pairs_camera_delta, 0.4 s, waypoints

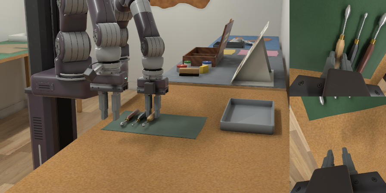R -97 52 1137, 1 97 24, 95 6 -31, 25. L 28 57 1349, 1 97 26, -95 -7 30, 18. Base. Camera 413, -1 -97 -25

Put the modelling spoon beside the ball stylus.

R: position x=+0 y=+0 z=+0 | L: position x=+0 y=+4 z=+1 rotation rx=+0.1 ry=+0.5 rz=+0.2 grip=+15
